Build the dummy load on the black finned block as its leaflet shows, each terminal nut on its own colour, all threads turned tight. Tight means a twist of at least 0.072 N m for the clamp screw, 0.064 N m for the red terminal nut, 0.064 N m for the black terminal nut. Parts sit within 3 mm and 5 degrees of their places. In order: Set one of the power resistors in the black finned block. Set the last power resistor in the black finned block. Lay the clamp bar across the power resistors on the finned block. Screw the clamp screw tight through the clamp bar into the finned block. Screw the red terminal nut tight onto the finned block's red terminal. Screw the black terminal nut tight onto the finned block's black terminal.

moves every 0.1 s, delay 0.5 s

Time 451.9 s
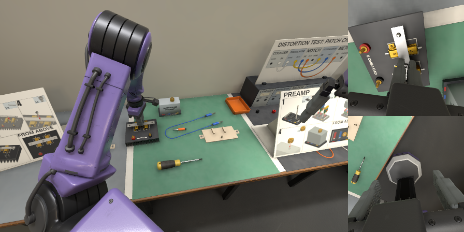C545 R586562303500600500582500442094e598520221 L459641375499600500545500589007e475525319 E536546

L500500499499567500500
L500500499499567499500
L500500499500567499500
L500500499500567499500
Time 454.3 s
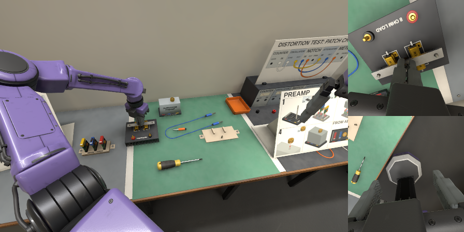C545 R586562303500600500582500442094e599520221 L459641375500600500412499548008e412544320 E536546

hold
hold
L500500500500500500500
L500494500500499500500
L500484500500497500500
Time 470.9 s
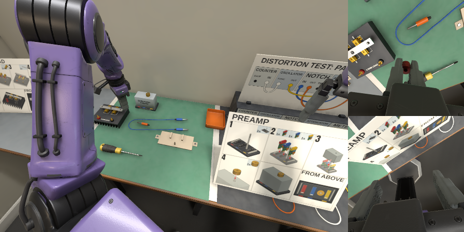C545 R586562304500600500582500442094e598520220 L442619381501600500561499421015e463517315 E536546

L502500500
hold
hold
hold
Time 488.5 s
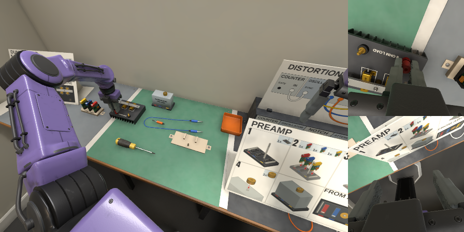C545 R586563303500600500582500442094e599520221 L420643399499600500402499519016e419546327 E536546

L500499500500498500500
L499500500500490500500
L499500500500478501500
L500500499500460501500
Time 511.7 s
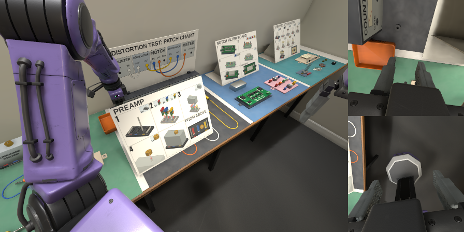C545 R586562303500600500582500442094e599520221 L440619375500600500553500415038e459514310 E536546

L512554527506498504500
L511549524506499504500
L509537518506499503500
L505520510
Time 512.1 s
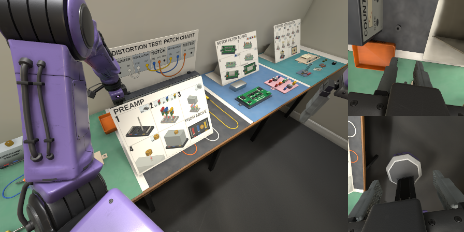C545 R586562303500600500582500442094e598520222 L441623377499600502553502415031e460516313 E536546

L502508504
hold
hold
hold
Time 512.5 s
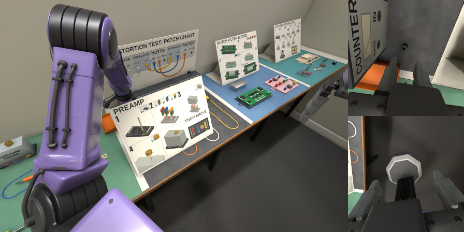C545 R586563303500600500582500442094e598520221 L445641385494599509554511416031e463526323 E536546

L499510501
L499519502
L498524502
L499522503
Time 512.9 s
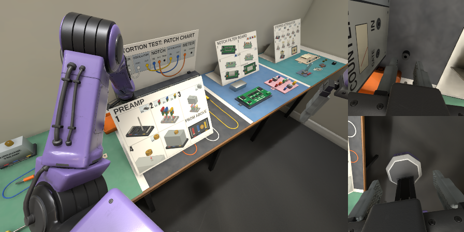C545 R586562303500600500582500442094e598520221 L445642386493599510554512417031e464527325 E536546

L498518502
L499515501
L499509500
L500504500
hold
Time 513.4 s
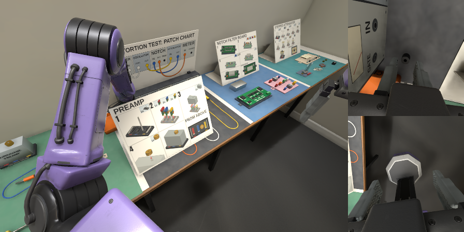C545 R586562303500600500582500442094e598520221 L444650387493599510554512417031e463532328 E536546

hold
L500500500500500499469
hold
hold
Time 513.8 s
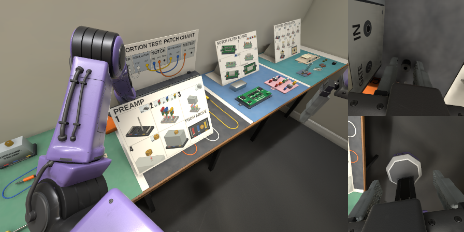C545 R586562303500600500582500442094e598520221 L444654387493599510554512417031e462534330 E536546

hold
L500498500
L500488499e506493494
L500475498e507485488
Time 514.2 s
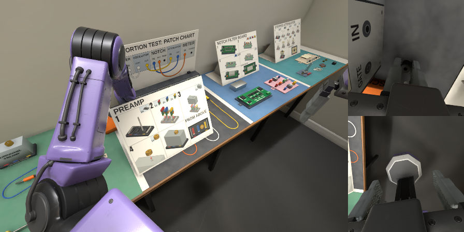C545 R586562303500600500582500442094e598520221 L444654387494599510554512417015e461534330 E536546

L499458496e507475479
L498447492e503468472
L496438484497500498500
L495436477493500496500
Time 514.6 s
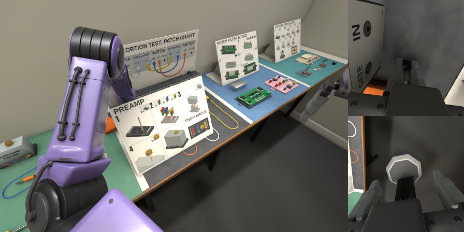C545 R586562303500600500582500442094e598520221 L444653387494599510554511417015e462533330 E536546

L494445475491500495500
L495459479492500496500
L497478487
L499491495497500499500
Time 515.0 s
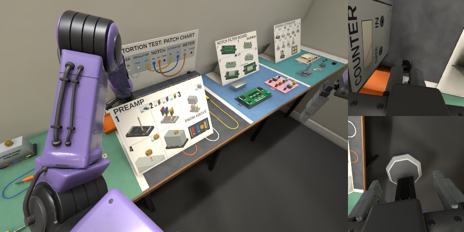C545 R586563303500600500582500442094e598520221 L443636385495599510554511416015e463523321 E536546

hold
hold
hold
hold
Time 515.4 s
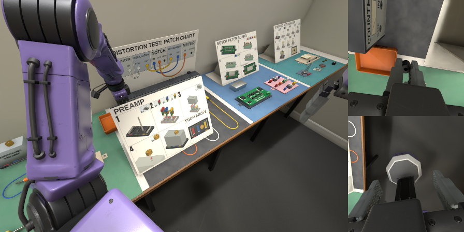C545 R586563303500600500582500442094e599520222 L442619377500600502554501416015e460515311 E536546

B500500505
B500500514
B500500527
R498500501 L498500500 B500500538
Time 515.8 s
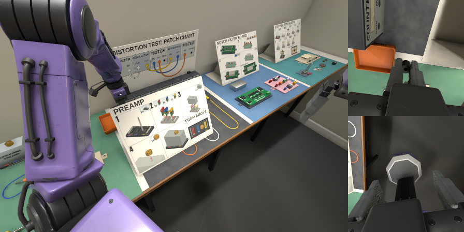C545 R586563303500600500582500442094e598520221 L442619377500600500554500416015e459515311 E536546

L497501499500499499500 B500500548
B500500557
B500500565
L499499500 B500500572
R499500501 B500500577
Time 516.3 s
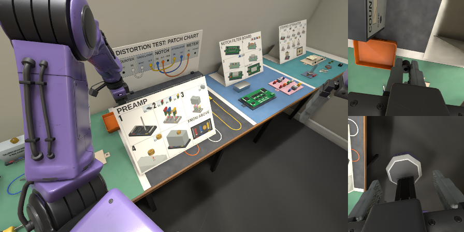C545 R586563303500600500582500442094e598520223 L442619377500600500554500416015e458515311 E536546

B500500581
B500500584
L499500499 B500500586
R500499499 B500500586
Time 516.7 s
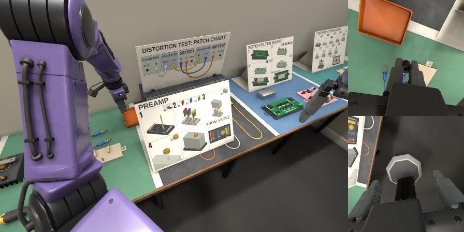C545 R586563304500600500582500442094e598520224 L441619377501600500555500416015e456515310 E536546

B500500584
B500500580
B500500575
L501500500500500501500 B500500569
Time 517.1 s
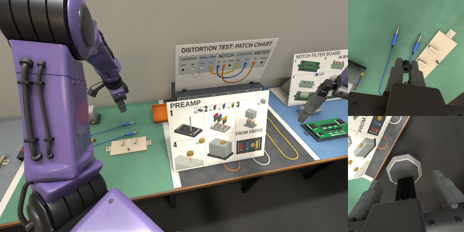C545 R585563304500600500582500442094e598520222 L441619377501600500555500416015e459515311 E536546

R501500499 B500500562
B500500553
L501499500 B500500544
R501500499 B500500534
